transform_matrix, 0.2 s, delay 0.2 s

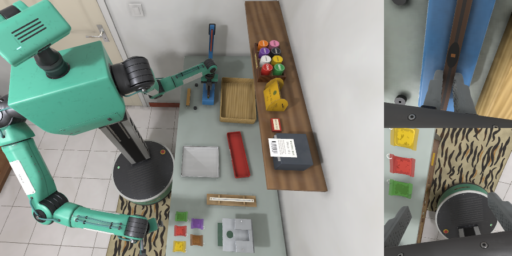R 570 74 195, 0 0 -100, 0 -100 0, 110. L -166 682 92, 1 0 -100, 42 91 0, 15. Base. Camera 678 285 1229, -45 13 -88, 35 94 -4
right matrix: 1.000 0.001 0.003 0.570 0.001 -1.000 -0.002 0.074 0.003 0.002 -1.000 0.195; gripper: 0.110
left matrix: -0.907 0.421 0.010 -0.166 0.421 0.907 -0.004 0.682 -0.011 0.001 -1.000 0.092; gripper: 0.015
base: 0.000 0.000 0.000

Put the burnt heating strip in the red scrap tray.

right matrix: 1.000 0.001 0.004 0.570 0.001 -1.000 -0.002 0.074 0.004 0.002 -1.000 0.195
left matrix: -0.907 0.420 0.008 -0.167 0.420 0.907 -0.002 0.682 -0.008 0.002 -1.000 0.109; gripper: 0.011
